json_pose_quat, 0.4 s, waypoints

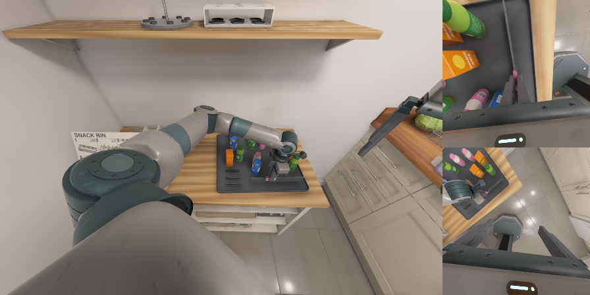R 515 -87 456, 0 0 -100, 0 -100 0, 128. L 582 164 49, 0 0 -100, -69 -72 0, 8. Base. Head 45 47. Camera 113 57 716, 48 48 -73, 71 -71 0
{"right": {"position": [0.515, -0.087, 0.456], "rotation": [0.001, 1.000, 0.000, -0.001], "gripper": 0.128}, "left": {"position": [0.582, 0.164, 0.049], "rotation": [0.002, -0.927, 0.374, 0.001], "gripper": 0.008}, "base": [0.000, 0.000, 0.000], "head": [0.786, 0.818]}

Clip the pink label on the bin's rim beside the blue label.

{"right": {"rotation": [0.000, 1.000, 0.000, 0.000]}, "left": {"position": [0.582, 0.165, 0.082], "gripper": 0.000}, "head": [0.783, 0.817]}
